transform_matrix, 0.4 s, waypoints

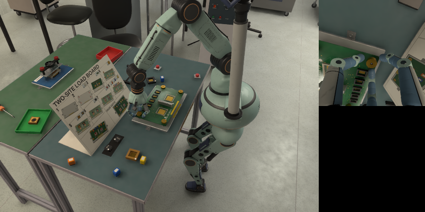R 367 263 48, 0 0 -100, 92 -40 -1, 41, tips 0 -29 147, 25 14 147, -24 14 146. Base. Camera 69 1169 987, 15 -71 -68, -98 -21 1
matrix: 0.403 0.915 -0.005 0.367 0.915 -0.403 0.002 0.263 0.000 -0.005 -1.000 0.048; gripper: 0.041; thumb: 0.000 -0.029 0.147; index: 0.025 0.014 0.147; middle: -0.024 0.014 0.146
base: 0.000 0.000 0.000

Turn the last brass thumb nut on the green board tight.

matrix: 0.338 0.941 -0.005 0.367 0.941 -0.338 0.003 0.263 0.001 -0.005 -1.000 0.048; gripper: 0.029; thumb: 0.000 -0.021 0.147; index: 0.018 0.011 0.147; middle: -0.019 0.011 0.146
